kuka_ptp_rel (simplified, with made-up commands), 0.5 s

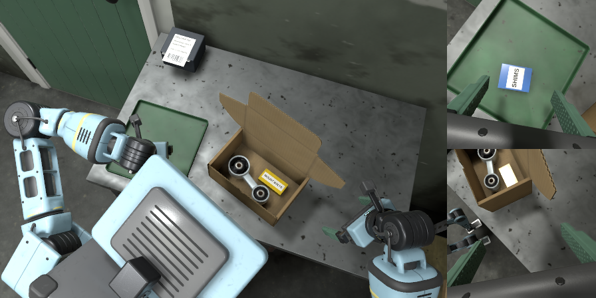R joints 135 50 -62 84 -71 104 -29, 552 -281 224, 13 42 -90, 95 -30 0, 110. L joints 149 51 -90 131 -91 106 112, 447 253 118, 36 27 -89, 59 -81 -1, 91. Torso joints 287. Base. Camera 209 -174 1161, 31 23 -92, 57 -82 -1

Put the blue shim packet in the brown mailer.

R: PTP_REL {A1 0.03, A2 -0.02, A3 0.00, A4 0.07, A5 0.01, A6 0.00, A7 0.09}
L: PTP_REL {A1 -2.04, A2 1.22, A3 -1.24, A4 1.90, A5 -2.33, A6 -0.55, A7 2.72}
